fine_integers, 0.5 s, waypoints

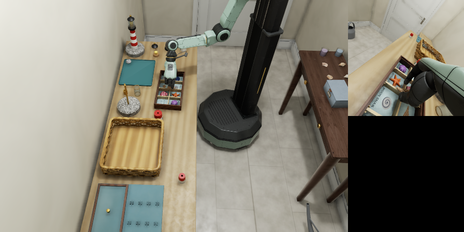R 589 103 77, 0 0 -100, 43 91 0, 14, tips 19 33 149, 20 79 150, 8 52 90, -13 48 79. Base. Camera 1041 1440 1522, -20 -59 -79, -94 33 0
58946,10256,7733,6845,30661,29,1373,1908,3291,14892,2039,7929,14977,831,5219,8967,-1341,4835,7943,0,0,0

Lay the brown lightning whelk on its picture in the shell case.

58924,10224,5635,6973,30631,24,1378,1922,3286,14894,2022,7955,14976,826,5213,8889,-1341,4835,7954,-7,0,-2
